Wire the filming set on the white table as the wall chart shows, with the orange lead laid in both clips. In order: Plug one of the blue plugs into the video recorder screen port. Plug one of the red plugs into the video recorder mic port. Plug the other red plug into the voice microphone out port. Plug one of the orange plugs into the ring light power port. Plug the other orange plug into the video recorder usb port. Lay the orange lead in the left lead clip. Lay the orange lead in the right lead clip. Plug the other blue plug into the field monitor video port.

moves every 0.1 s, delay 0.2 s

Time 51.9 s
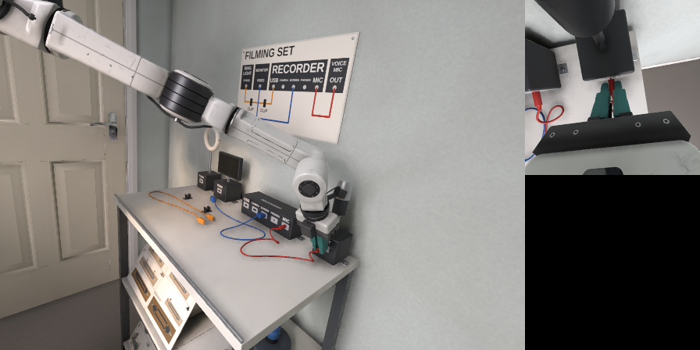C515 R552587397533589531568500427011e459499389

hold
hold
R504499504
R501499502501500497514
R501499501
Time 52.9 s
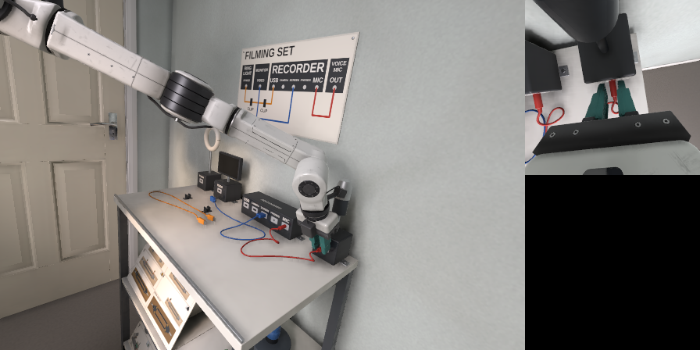C515 R552587397534589531568500427025e458499391

hold
R496485496
R491471494500500501494
R482472501498497503500e496479537
R474483508495493506500
R467492516492490508500
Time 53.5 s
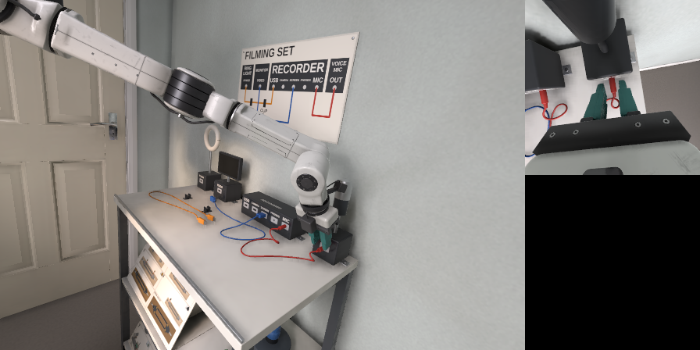C515 R550579396534589531568500427025e457493402

R462498520489488509500
R460501522488487509500
R460501522488486509500
R460501522488486509500
R462501520488486508500e476505530
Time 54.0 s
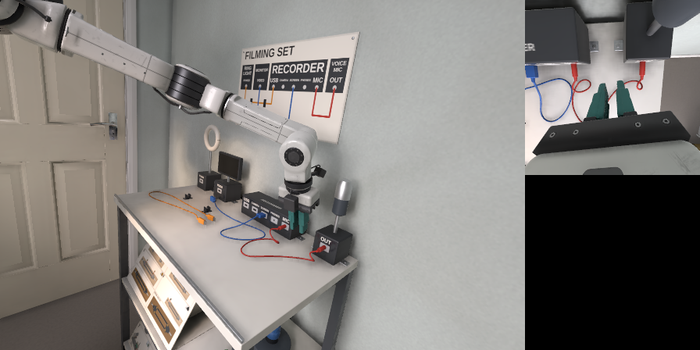C515 R532577405516596521581499442019e448493421

R476500513491480504500e484504518
R491500505495471499500e493502507
R499500499497460497500
R499500500498452496500
R500500500498449496500
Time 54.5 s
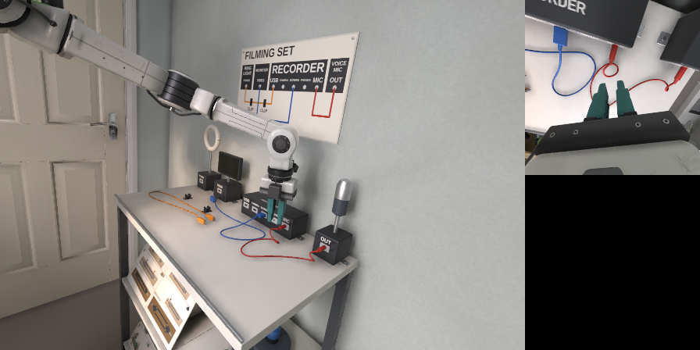C515 R519577412505599509598497478019e441495429

R499500500498448495500e499503500
R500499500498448495500
R500499500497448495500
R500500499497447495500
R499500500498447495500e500504499
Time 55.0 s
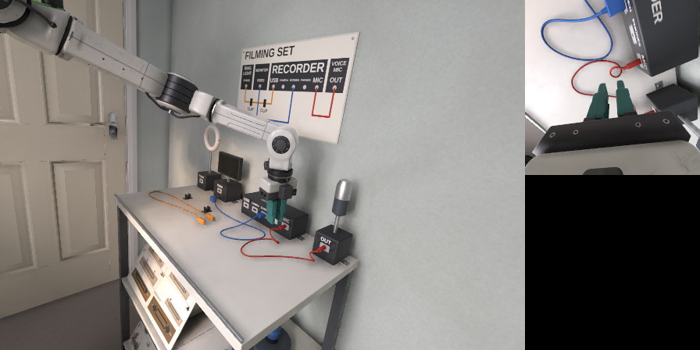C515 R519577412505599510575490565019e440498429

R500499500498448495500
R500499500498448495500
R500500500497447495500e499505499
R500500500497447495500
R500500500498448495500
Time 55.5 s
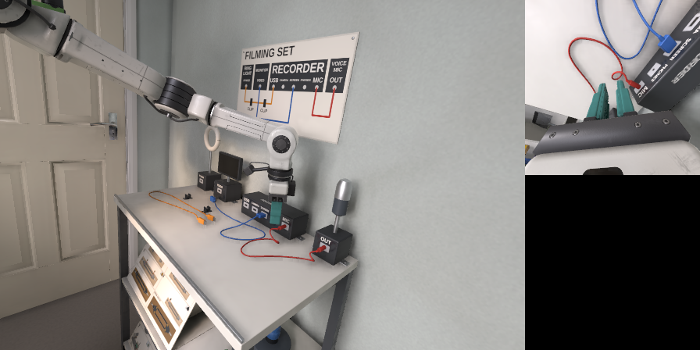C515 R519577412505599510489491599019e439501429

R500500500498448495500e499505498
R500500499497448495500
R499499500497447495500
R499500500497447496500e498506498
R500500500498449496500
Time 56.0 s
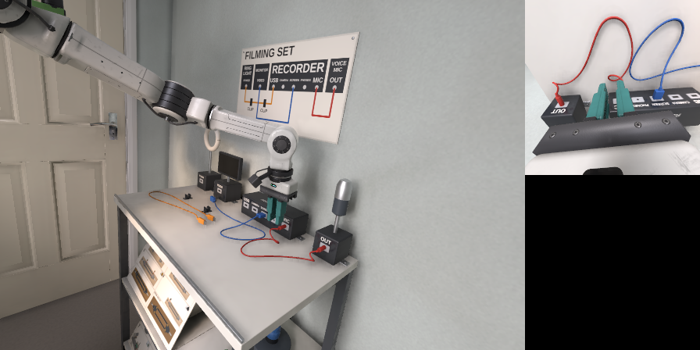C515 R519577412505599509412500548019e438504428

R500500500498456496500
R497499501498465496500
R482498511493476497500e476510518
R466498520488485497500e456516531
R457497527486488496500e443521534
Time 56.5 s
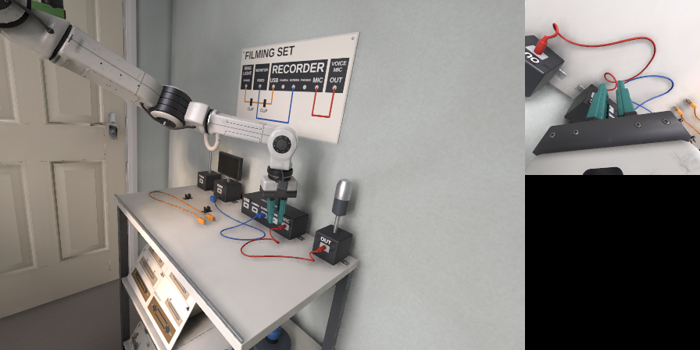C515 R518577412505600508404507472019e434508430

R456497525485489495500e439524527
R456498526486490494500e438524520
R457498527486490494500e438524512
R458499526486489494500e440524505
R458500526486488493500e441523499
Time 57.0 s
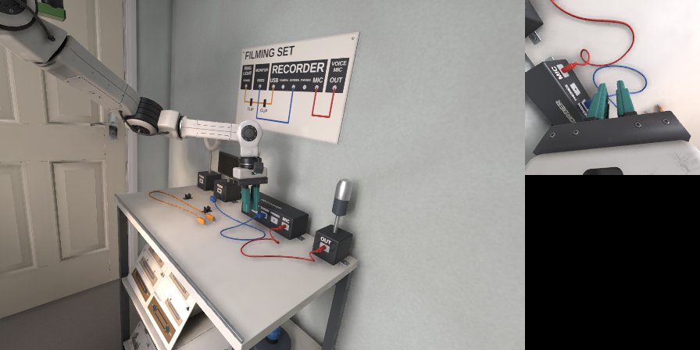C515 R496576426515598485413505450019e402520443

R458501527487489492500
R459501527487489492500
R460501527488489492500
R460502527489489491500
R462502525490489491500e462516480
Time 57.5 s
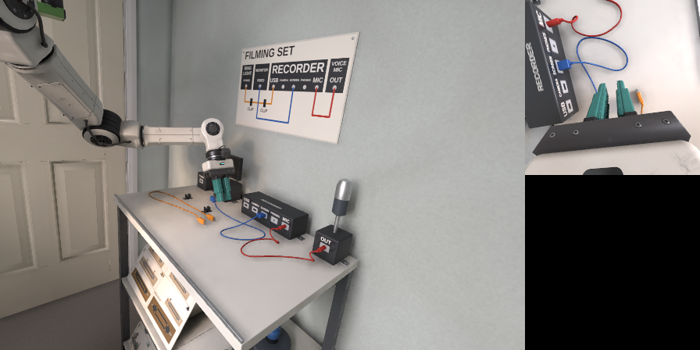C515 R474576440533588467427502432019e373532438

R468502522491491492500
R478501516494494495500
R488501509496497497500
R495500503
R498500501500499500500
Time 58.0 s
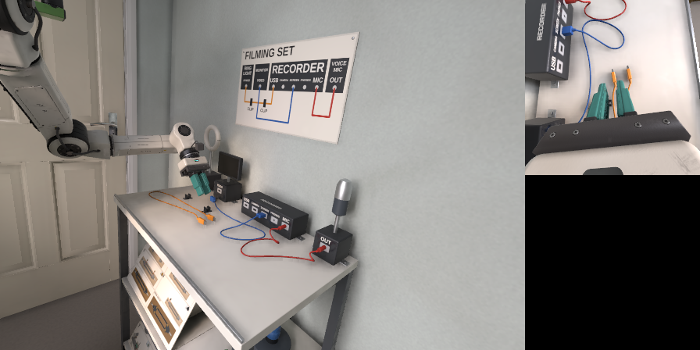C515 R458577452550577461438500421019e360538430

hold
hold
hold
R508510488495500504500
R517521476490500508500
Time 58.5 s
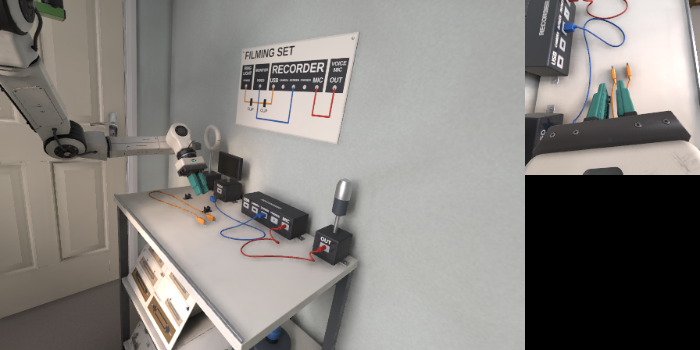C515 R458577452551577461439500421019e359538429

R521527470487499509500
R519525473488499508500
R511519483493499506500
R504513493
R500507500500500500500
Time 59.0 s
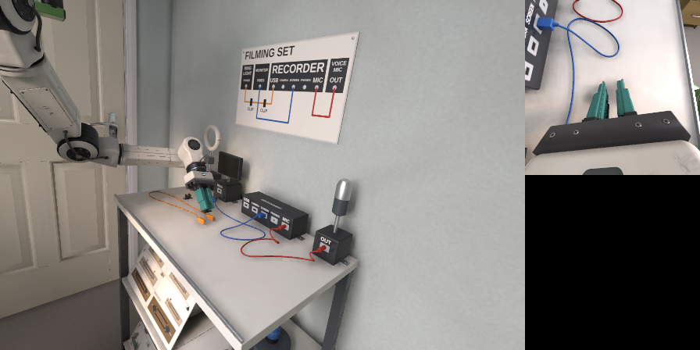C515 R466589440541575448441477422019e371540429

R500504501e499499501
R502502503503500498500e497500501
R504502505507500495500e494502497
R504503505511500493500
R504504505513500491500
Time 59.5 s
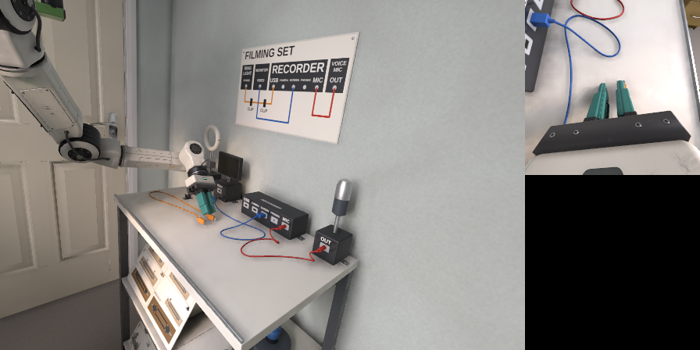C515 R467590441544575451441483421018e370540429

R504505505512500491500
R503505503511500492500
R502504502510500493500
R502503502509500494500
R502503503509500494500
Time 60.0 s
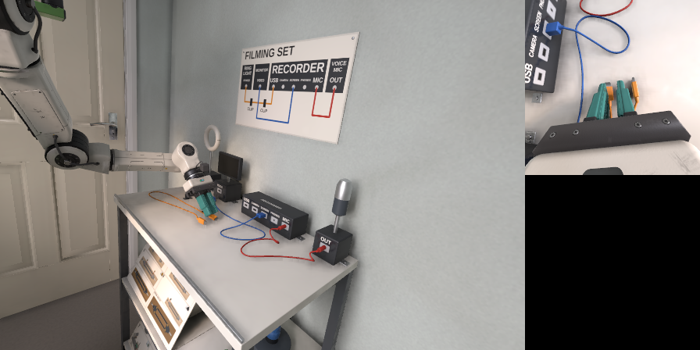C515 R469592443555576466440508420019e365545421

R502504503509500493500
R501503502506500495500
R500502501
hold
R500501500
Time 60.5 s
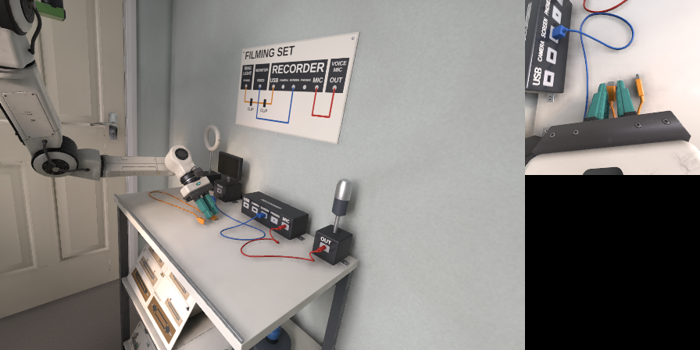C515 R469593444562574475441523422019e363548416

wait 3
R500499500504503498500e496500500
R499498501507506495500
R499498504506509495500
R500499507503511497500
R500500507
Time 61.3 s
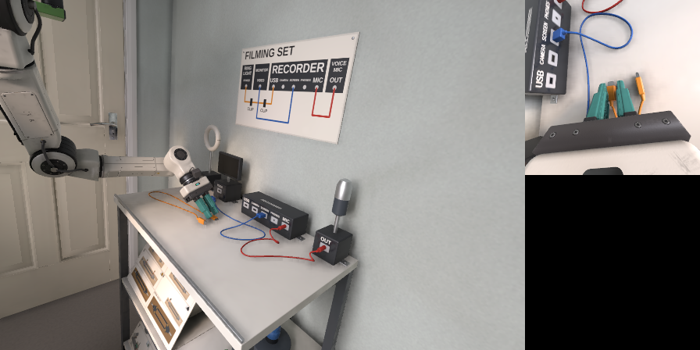C515 R469593445564573476438530427019e362548416

R500500505500503500500
R501500502497501503500
R501501501494500506500
R501501500493499507500
R500502500492500507500
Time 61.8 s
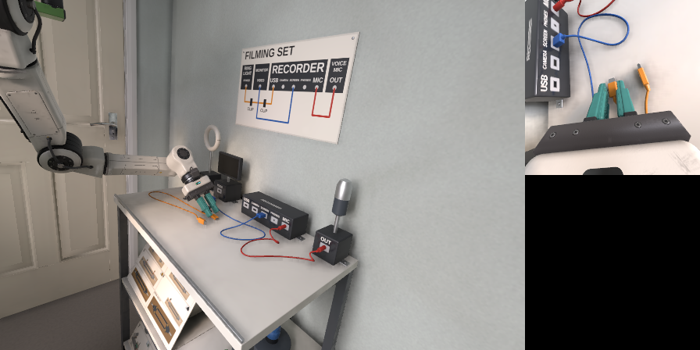C515 R469593447560574469431528433019e365544422

R500502501492500508500
R501501501492500508500
R501501500492500508500
R500501500492500508500
R500501500495500505500
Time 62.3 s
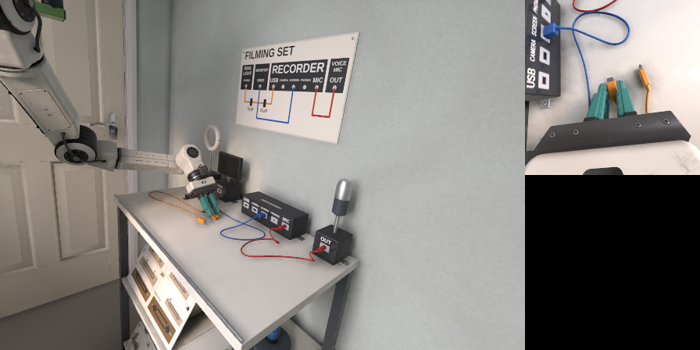C515 R470594448550576459429508430019e371540430

hold
hold
hold
R500500500500500500491
R500500500500500500491
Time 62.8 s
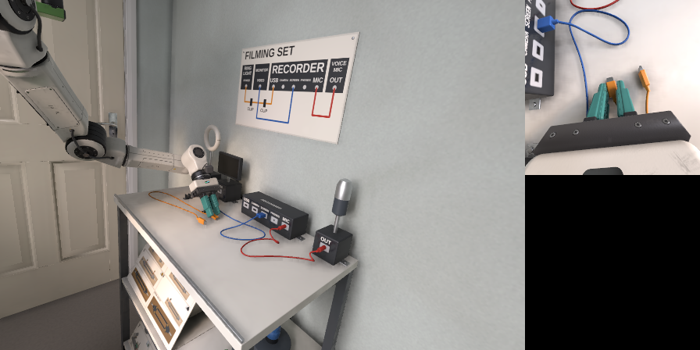C515 R470595448545576454429500430019e374538432

R500499500500500500491
hold
hold
R500500500500500500492
R500500500500500500492
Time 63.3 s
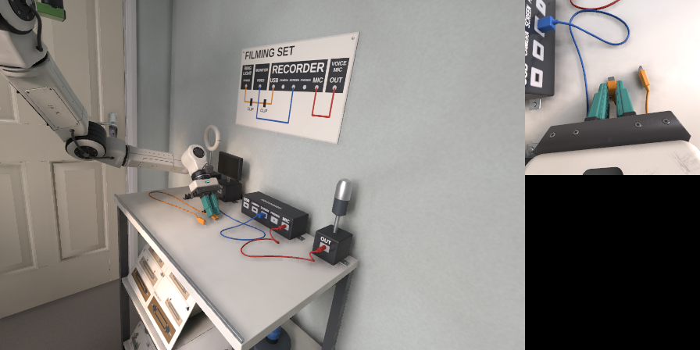C515 R470595448545576454429500430016e374538432

R500500500500500500492
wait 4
R499487500e495495505
R498474501500499500500
R495472508500495500500
R492480514500490500500
R488487521500485500500
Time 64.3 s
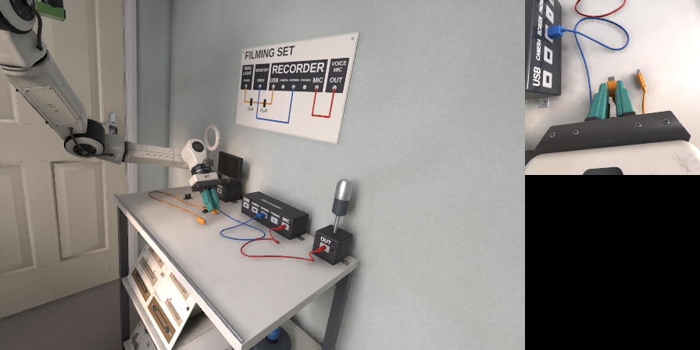C515 R469587449547576456431500427016e370536433

R485492525500482500500
R484493527500481500500
R483494527500481500500e481504492
R483494527500481500500
R483494527500481500500
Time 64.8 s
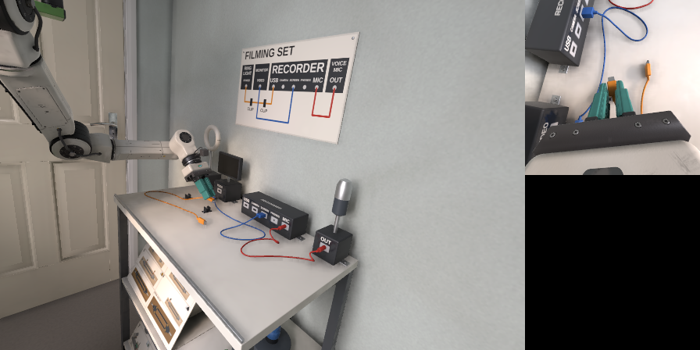C515 R461582462558577472457500410016e361539429

R483495527500481500500
R483496528500481500500
R482497528500481500500e489503492
R482498527500481500500e490502492
R482499527500480500500e491503492
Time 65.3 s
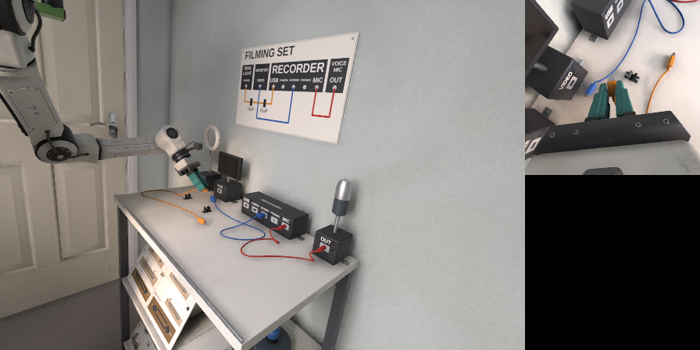C515 R452580477564576494491500400016e354541424

R482499527500480500500
R481500528500481500500
R481501528500481501500
R481503527501481501500
R481503527501481500500
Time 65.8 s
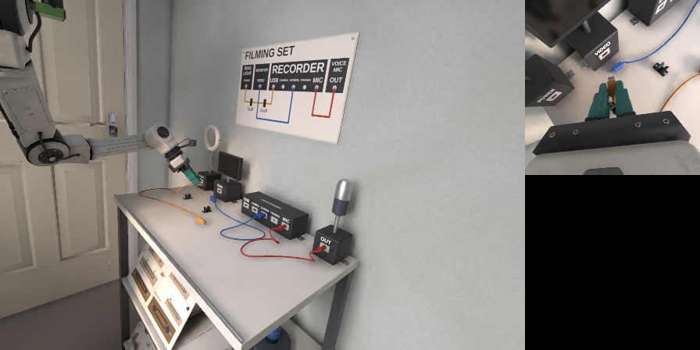C515 R443580491562576516526499403016e351543420

R481503527500481500500e498501497
R480503527500481500500e498499500
R482503526501482500500
R485504525500483500500
R493506523500487500500
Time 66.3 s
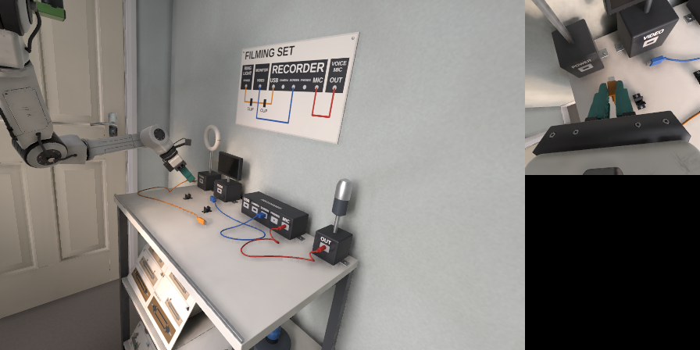C515 R433581506553576537557500418016e350543419

R500506520500491500500
R507507517
R511506514
R509505508
R505502504e501496507
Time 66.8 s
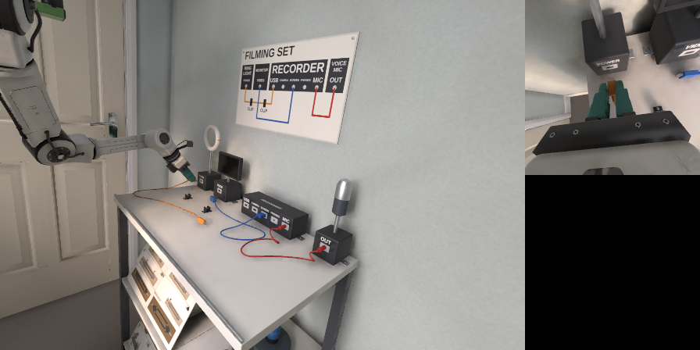C515 R433585516548576543568499426016e355541424

R502500502
hold
hold
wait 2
R503500502
R507500504
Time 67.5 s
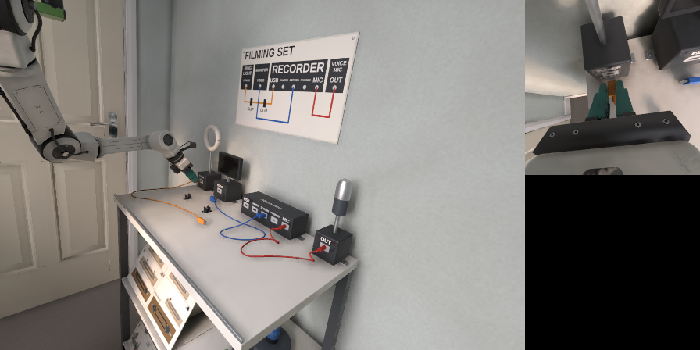C515 R435586517548576543568499426016e355540426

R508499506
R508499507
R509500508501500500500
R510500508
R510500508
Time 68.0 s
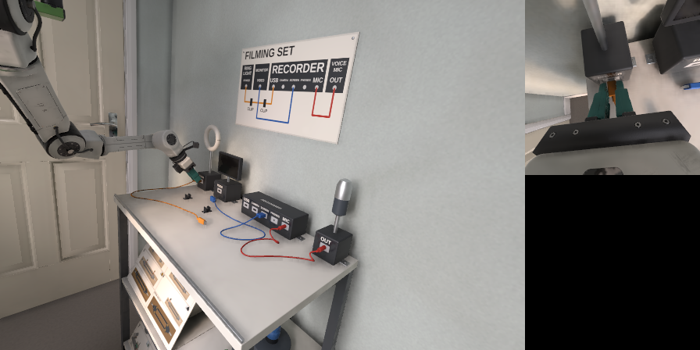C515 R437585519547578542568499426016e357538430

hold
hold
R504499503
R502499500502500498513
R502499500
hold
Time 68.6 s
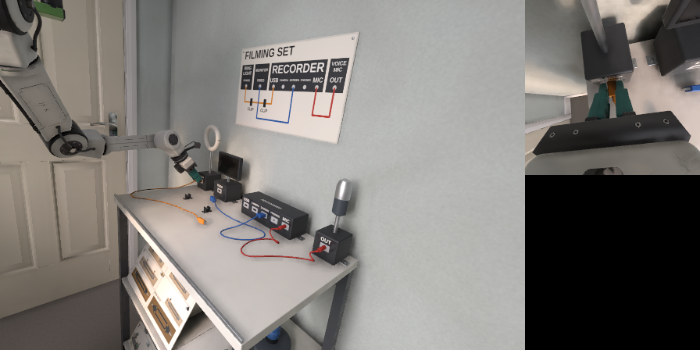C515 R438586520547577543568500427016e358538430

hold
hold
hold
hold
hold
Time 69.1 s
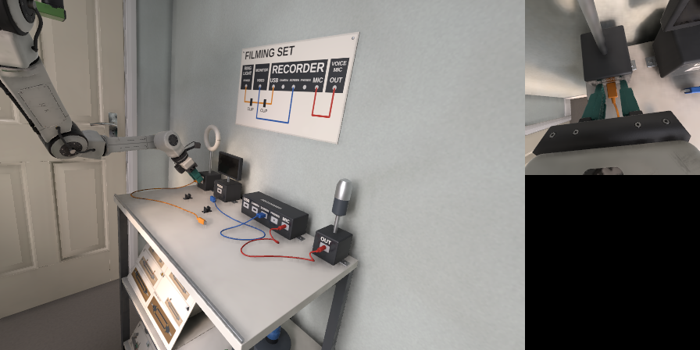C515 R438586520548576544568500427029e358538430

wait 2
R496485495
R494472490500502500490e494505491
R496472483500506501500e494506490
R502483477500511501500
R506492471499515501500
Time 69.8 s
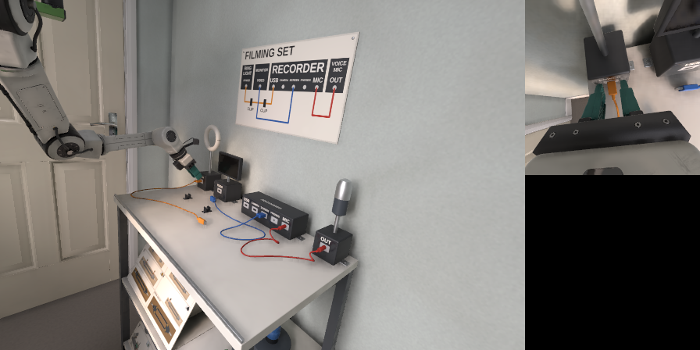C515 R437578517549576543566500425029e356540427

R509497466499518501500
R510500463499520501500
R510501463499520501500e495502494
R510500463499520502500
R509500463499520502500
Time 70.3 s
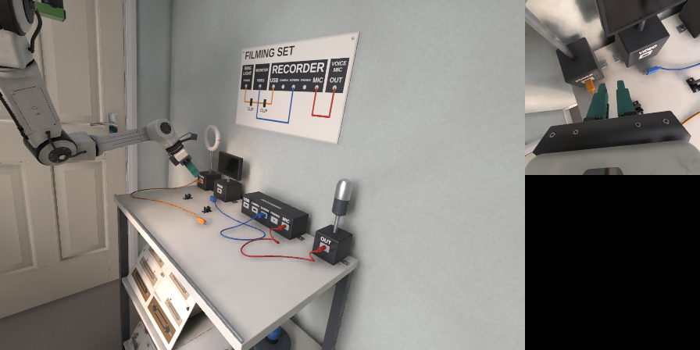C515 R440575500557578526541500409019e353543422

R510501462499521501500
R509501463499521501500
R509500464499520502500e498499502
R509500464499520502500e498498503
R508500464500520502500e500499502
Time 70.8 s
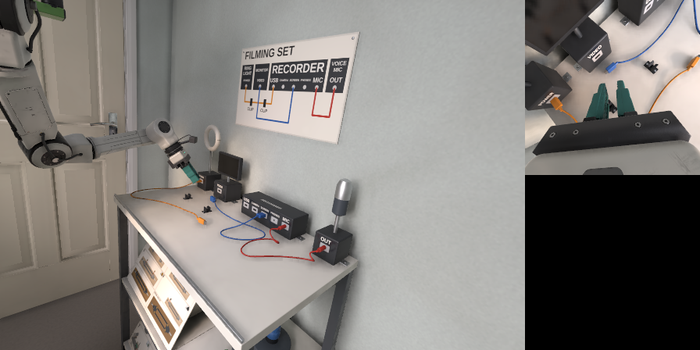C515 R445576481560580504506500400019e353543420

R508500463500520501500e501499501
R508500463500520501500e502499503
R507501464500520502500e503498504
R508500464500520502500e504498505
R507500464500519501500e505498505
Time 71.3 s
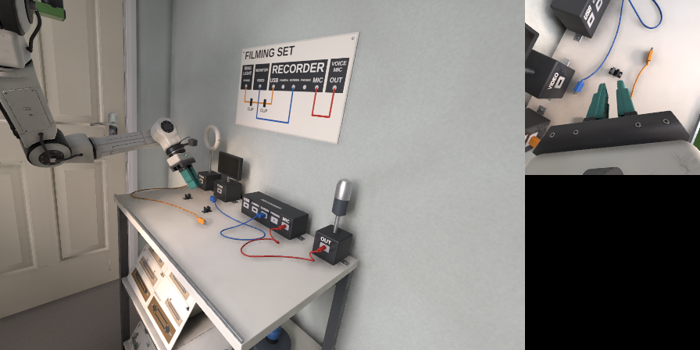C515 R449576461555581483470500405019e353543421

R506500467500518501500
R505500471500516501500
R504500480500511501500
R503500488500507501500
R501499496500503500500
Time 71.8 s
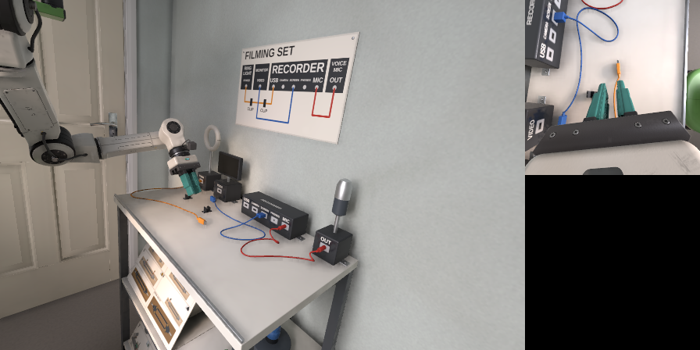C515 R453576445545583467442500419019e356542423

hold
hold
R500500500
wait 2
R513512496
R526524493
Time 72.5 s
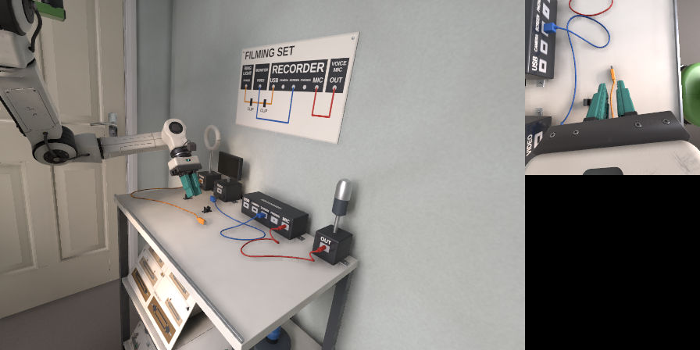C515 R453576443544583465438500421019e356542424

R532530491500499500500
R528529493
R518522495e512502500
R507514498
R500507501
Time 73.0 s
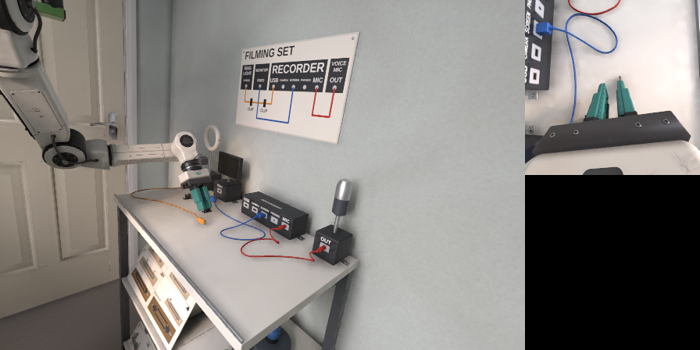C515 R466589439544583465439499421019e366544423

R499504499
R498501498499500501500
R496500495497500503500
R495501493495500504500
R494502492494500505500
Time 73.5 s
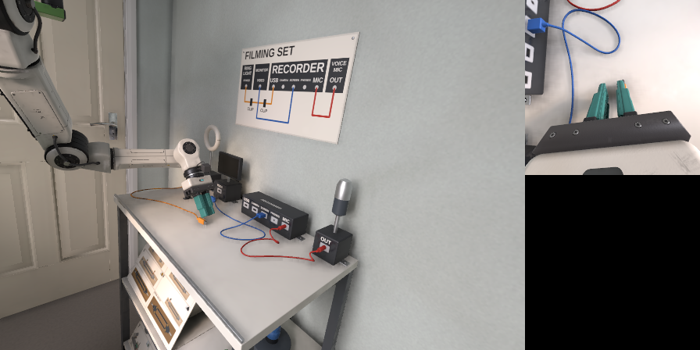C515 R466591439544583465439498421019e366544423

R495505493493500506500
R495507494492500507500
R496507495493500506500
R498506496495500504500
R499503497497500502500
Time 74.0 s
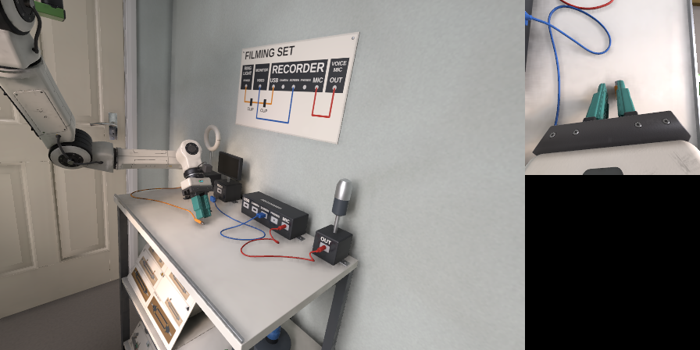C515 R463593435535582454440482422019e369543425

hold
R499502499
hold
hold
R499500499496501504500
R498499500493501506500
